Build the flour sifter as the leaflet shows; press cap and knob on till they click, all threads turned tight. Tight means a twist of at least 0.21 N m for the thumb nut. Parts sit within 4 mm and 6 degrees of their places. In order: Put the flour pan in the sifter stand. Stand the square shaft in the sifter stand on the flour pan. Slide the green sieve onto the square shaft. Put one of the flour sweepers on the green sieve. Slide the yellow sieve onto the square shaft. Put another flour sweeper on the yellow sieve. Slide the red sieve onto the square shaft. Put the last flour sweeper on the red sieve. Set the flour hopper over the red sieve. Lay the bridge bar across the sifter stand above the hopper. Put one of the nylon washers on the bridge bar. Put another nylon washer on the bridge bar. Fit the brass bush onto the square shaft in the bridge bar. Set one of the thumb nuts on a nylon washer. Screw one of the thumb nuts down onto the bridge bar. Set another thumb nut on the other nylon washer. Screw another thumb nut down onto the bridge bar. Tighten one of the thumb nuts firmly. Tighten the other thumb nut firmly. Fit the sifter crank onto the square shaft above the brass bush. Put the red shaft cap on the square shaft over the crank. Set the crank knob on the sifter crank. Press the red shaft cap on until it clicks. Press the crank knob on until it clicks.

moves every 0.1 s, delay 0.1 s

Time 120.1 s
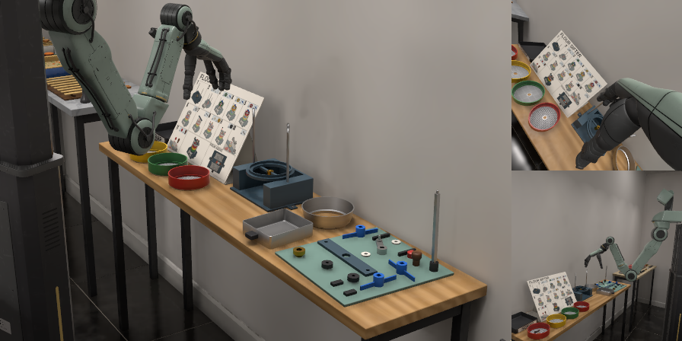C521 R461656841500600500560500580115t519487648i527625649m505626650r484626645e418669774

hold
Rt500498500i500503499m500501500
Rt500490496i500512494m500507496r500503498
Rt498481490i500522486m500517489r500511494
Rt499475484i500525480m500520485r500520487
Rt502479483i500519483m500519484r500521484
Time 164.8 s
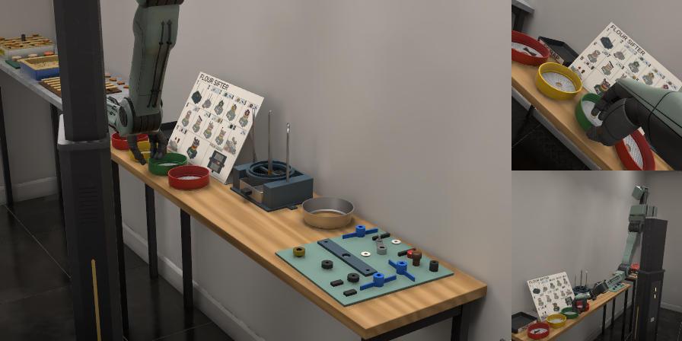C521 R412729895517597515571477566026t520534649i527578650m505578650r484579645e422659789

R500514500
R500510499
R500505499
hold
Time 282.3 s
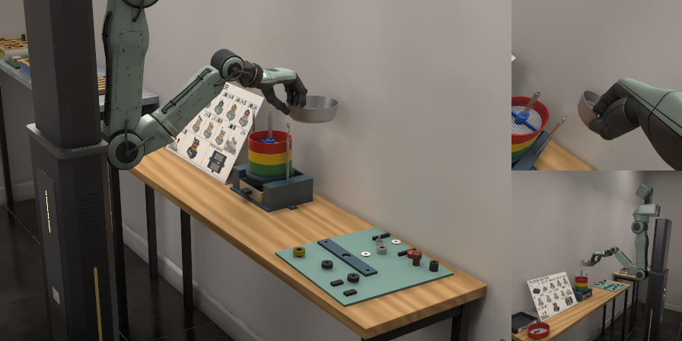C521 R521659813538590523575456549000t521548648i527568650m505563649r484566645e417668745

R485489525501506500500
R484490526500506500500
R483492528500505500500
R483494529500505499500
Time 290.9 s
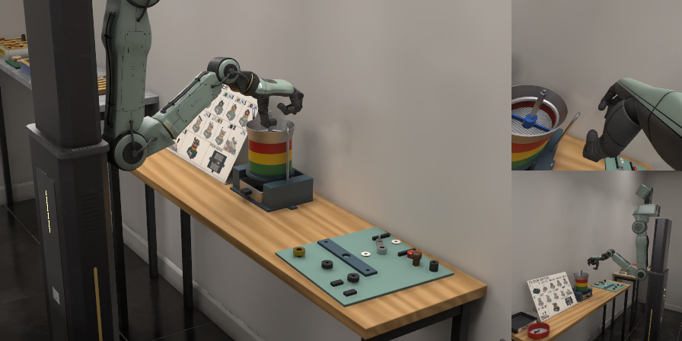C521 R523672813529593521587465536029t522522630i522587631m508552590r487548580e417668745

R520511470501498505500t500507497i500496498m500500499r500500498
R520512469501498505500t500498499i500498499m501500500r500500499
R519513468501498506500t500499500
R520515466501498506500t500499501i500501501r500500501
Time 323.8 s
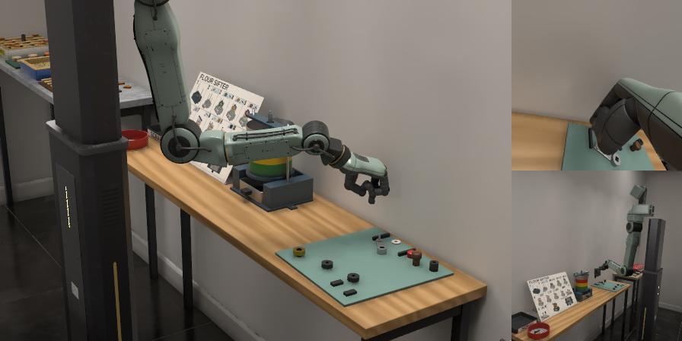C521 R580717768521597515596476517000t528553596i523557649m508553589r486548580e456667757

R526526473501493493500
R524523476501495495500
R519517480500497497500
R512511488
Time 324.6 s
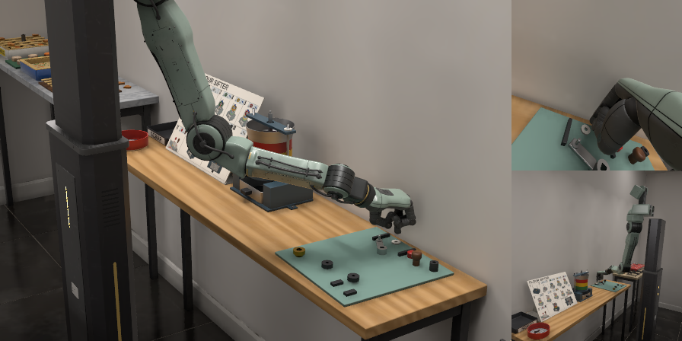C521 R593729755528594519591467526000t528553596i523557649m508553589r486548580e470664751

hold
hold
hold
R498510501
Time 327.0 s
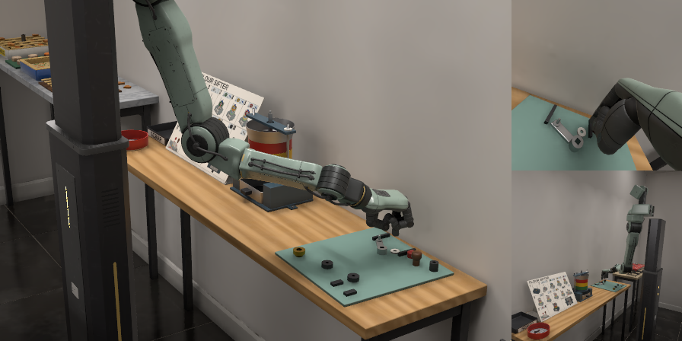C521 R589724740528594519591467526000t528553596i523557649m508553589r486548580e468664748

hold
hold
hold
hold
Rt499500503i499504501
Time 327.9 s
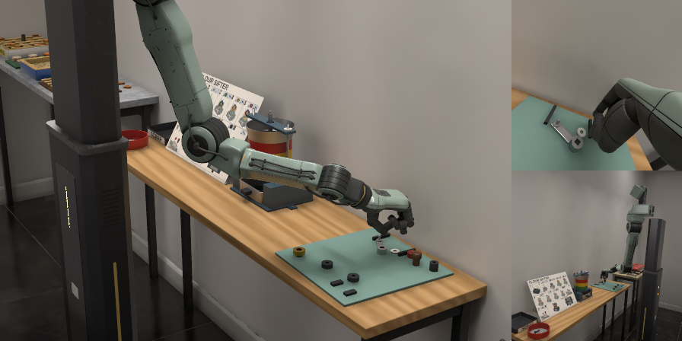C521 R589724740528594519591467526024t523534640i519599654m508553589r486548580e468664748

Rt497456508
Rt499479498
Rt500492498
hold
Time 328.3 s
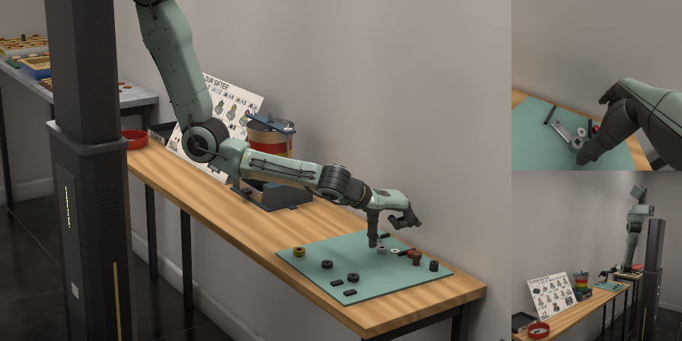C521 R589724740528594519591467526079t520489648i519621650m508553589r486548580e468664748

hold
hold
R497500498499497501500t500508501i500497500
R494501497497495501500t500511501i500493500
R494501496496493501500t500512501i500491500
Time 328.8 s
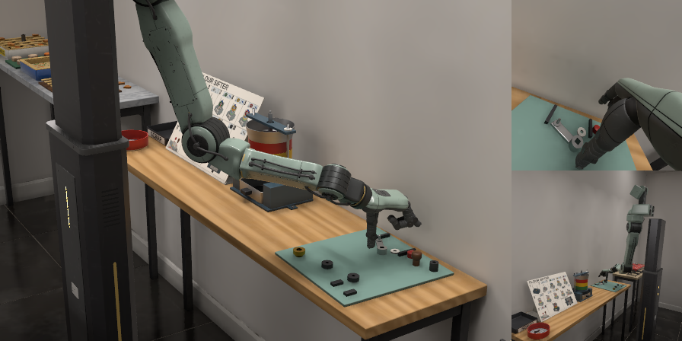C521 R588724740527594518590468529075t520491648i519617651m508553589r486548580e468664747

R494502497496492502500t500510500i500493499
R495502497495491502500t500510500i500493499
R495503497494490502500t500510500i500492500
R496503498494489502500t500509497i500490496
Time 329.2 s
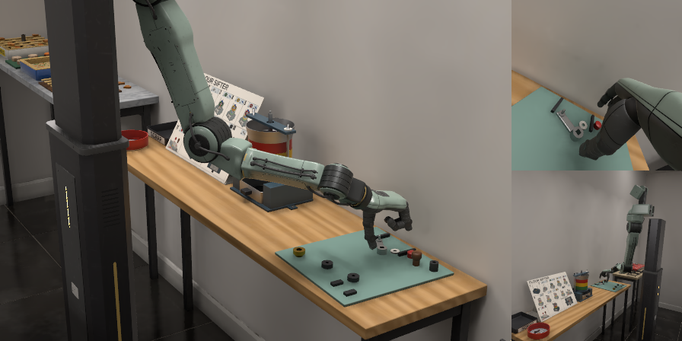C521 R585725738523596515586473542056t520505649i519607650m508553589r486548580e471663745

R496504499494489502500t500510490i500490490
R498504500493489501500t501511484i501490485
R499504501493489501500t501508486i502491485
R500504502493488501500t502506489i503491490
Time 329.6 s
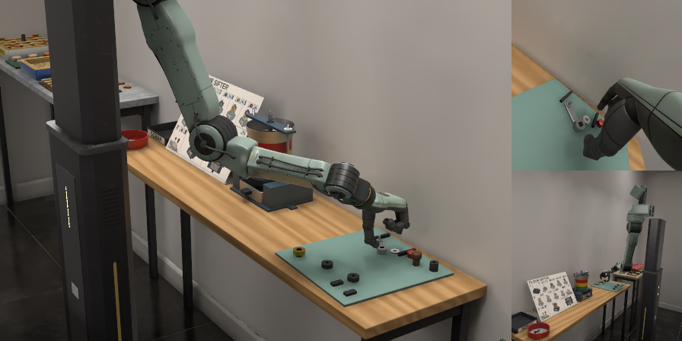C521 R584727738519598508578480559035t521519636i520593637m508553589r486548580e475661744

R502502502493488500500t501506495i501495496
R502499502493487500500t501505497
R502498503492486500500t500502499i500497500
R503496503492486499500
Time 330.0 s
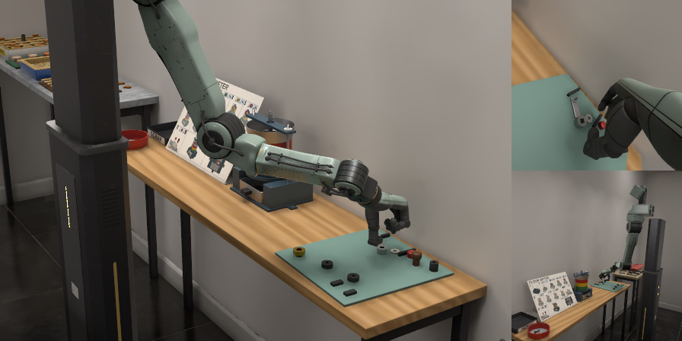C521 R584728738518598501565487575025t522526629i522586631m508553589r486548580e480659743

R501496503493487499500t500501500
R501494502494488498500t500501500
R502494502494489498500t500503499i500497499m500500499r500501499
R503497503495491499500t500501500i500499500m500499500
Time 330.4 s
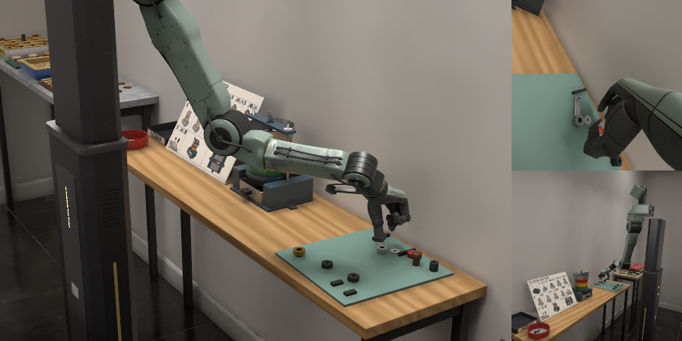C521 R585726739521598494549495587022t522527629i523583630m508553589r486548580e483657743

R504501504496493499500t500501500i500499500
R505505503498495499500t500501500i500501500m500500501r500500501
R505506503i500501500
R504506503500499500500t500501500
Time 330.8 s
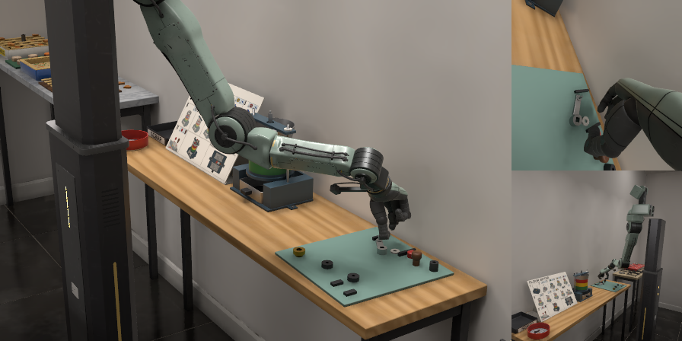C521 R587726740523597492540498591020t522529628i523582630m508552590r486549580e487656743

R503506503499499500500
R504506503
R504506503499499500500
R503506503
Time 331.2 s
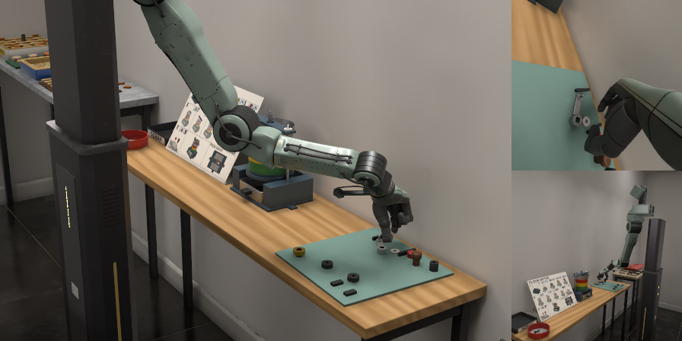C521 R589729742523597491539499592019t522530629i523583630m508553590r486549580e489654743

R503507503500499499500
R504506503500499499500
R504505503
R502503502
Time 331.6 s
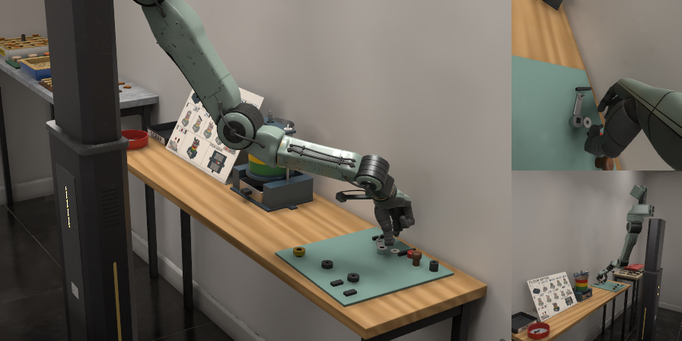C521 R591732743524597491538499593019t522530629i523583630m508553590r486549580e491653743

hold
hold
R500500500
hold
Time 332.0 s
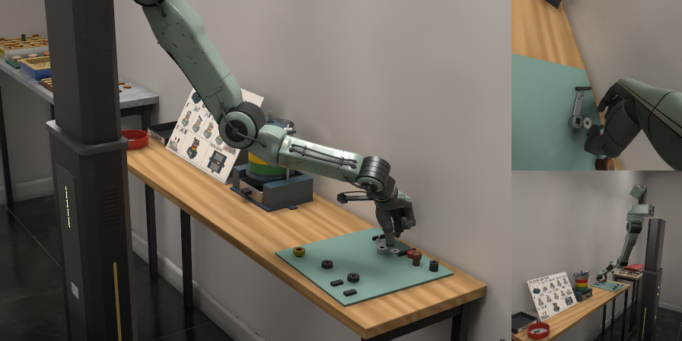C521 R591733743524597491538499593019t522530629i523583630m508553590r486549580e491653743

hold
hold
R499509499499499500500
R499518499
R500518500
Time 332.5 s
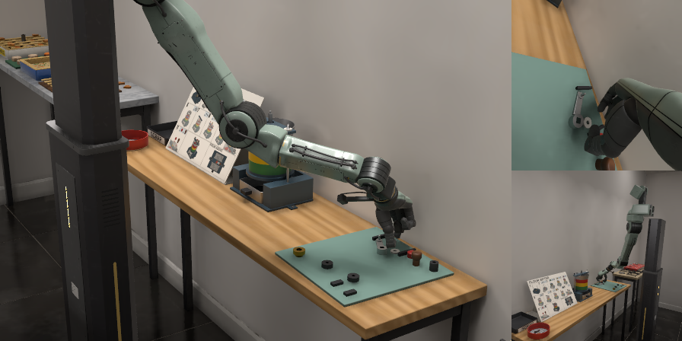C521 R591736743524597490537500593019t522530629i523583630m508553590r486549580e493652742

R501513500
R500507500
hold
hold
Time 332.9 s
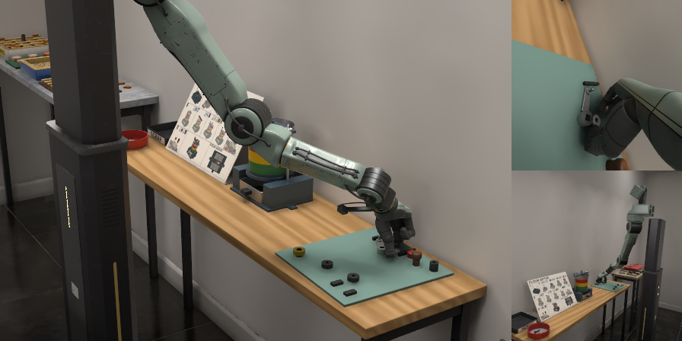C521 R591740743524597490537500593019t522530629i523583630m508553590r486549580e495650742

Rt500503500i500497501
Rt500505500i500496501
Ri500496501
Ri501495500
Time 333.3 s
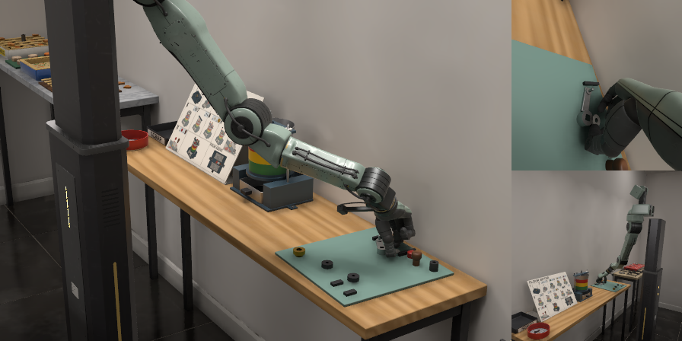C521 R591740743524597490537500593015t522533629i523580630m508553590r486549580e495650742

Ri501495500
Rt500501500i501495500
Rt500502500i500496501
Rt500503500i500496501
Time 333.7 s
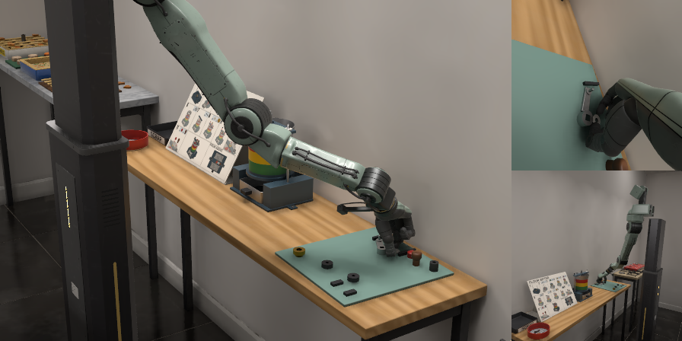C521 R591740743524597490537500593010t522535629i524574630m508553590r486549580e495650742

Rt500503500i500496501
Rt500499500i500500501
Rt500502498i500498499m500500498r500500498
Rt501505497i501496497m500499496r500500496
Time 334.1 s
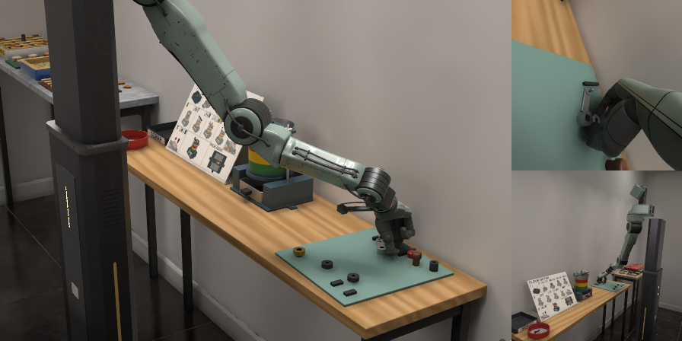C521 R591740743524597490537500593008t522536629i524572631m508553590r486549580e495650742

Rt500503499i500498499
Rt501504499i501496499m500500496r500500496
R499501500i501495499m500500496r500500497
Rt501505498m500500496r500500497
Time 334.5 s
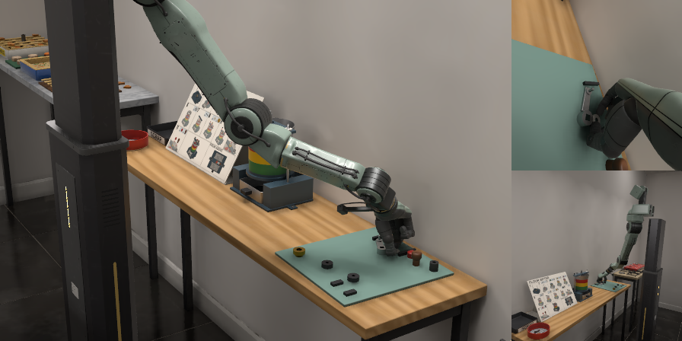C521 R591740743524597490537500593007t522536629i524573630m508552585r486549575e495650742

Rt501506498i501494498m500500496r500501497
R499498500t501507497i501493497m500500496r500501497
R499492500
R499481501t501509497i501493497m500501497r500501497
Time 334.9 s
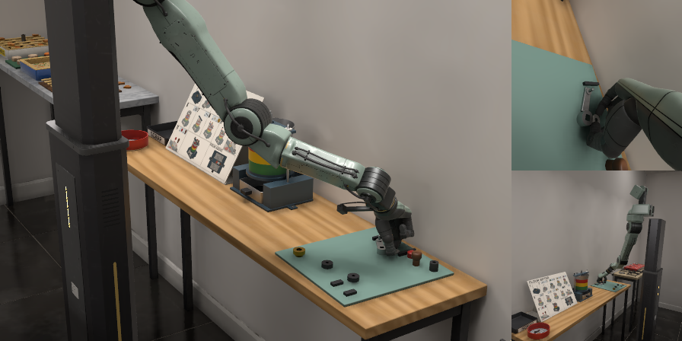C521 R591739743524597490537500593007t522536629i524572630m508552580r486550571e494651742

R498471503
R495464508
R490464514500501500500m500501498r500501498
R487465517
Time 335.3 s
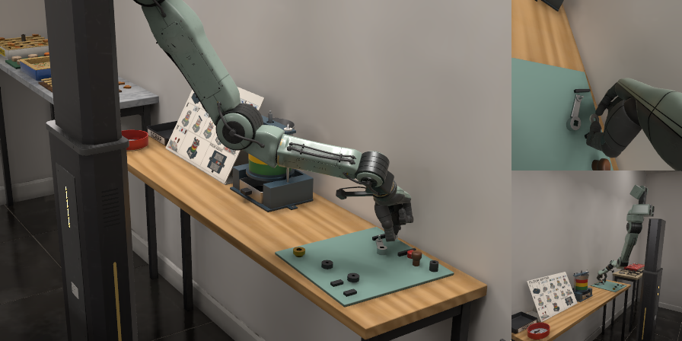C521 R589726745524596490537500593007t523537629i524572631m508553577r486551569e486656746

R484465521500501501500
R480465527500502501500
R477466532
R473467537501502500500
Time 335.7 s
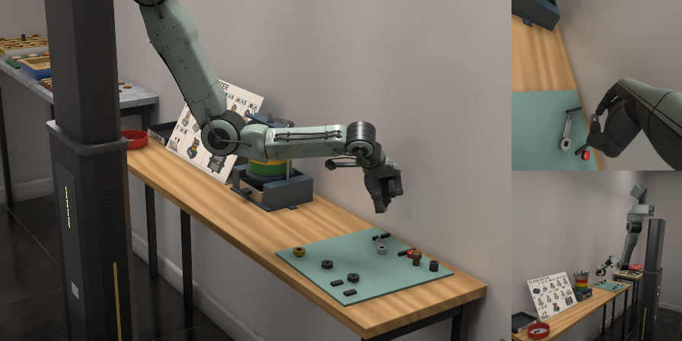C521 R582711755524596489540501592007t522537629i524572631m508554576r486551567e475662751

R469466542501502500500
R466467546500502501500
R464469548500503501500
R463472550501503501500
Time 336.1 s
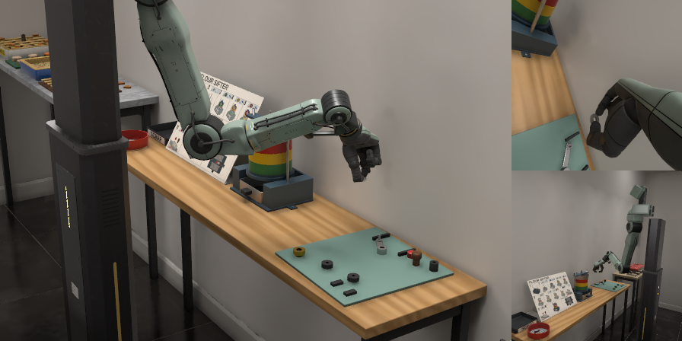C521 R568696774524596488543501590007t523537629i524572631m508554576r486551567e463666758

R462473550501503501500
R462475551501503500500
R462477551501503500500
R462479550501502501500
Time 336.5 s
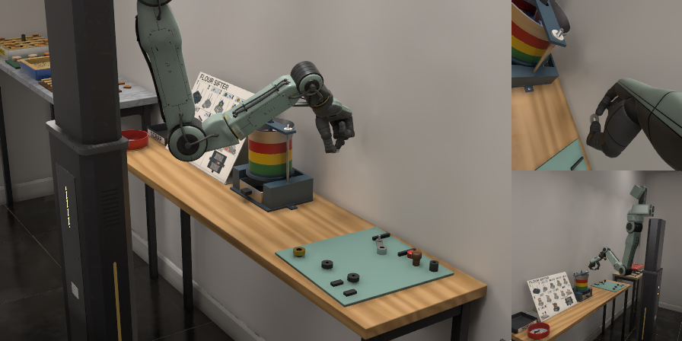C521 R552684796524596487547500588007t523537629i524572631m508554576r486551567e452668762

R464480549500502501500
R465482547500503501500
R466484546
R466486546501502500500
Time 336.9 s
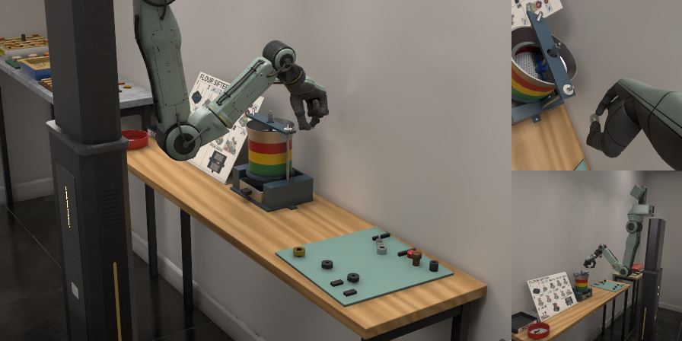C521 R536676817522596486551501586007t523537629i524572631m508554576r486551567e449668765

R467487545501502500500
R467488545501502501500
R467490545
R466492546501501500500
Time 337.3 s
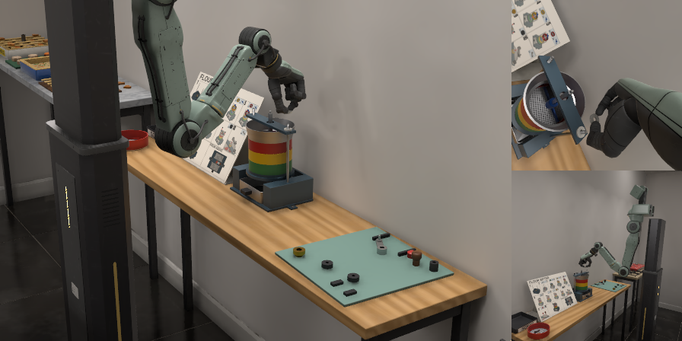C521 R521670837522596485554500584007t523537629i524572631m508554576r486551567e450667771

R464495548501501500500
R461497551500501501500
R465503546500501501500
R473512537
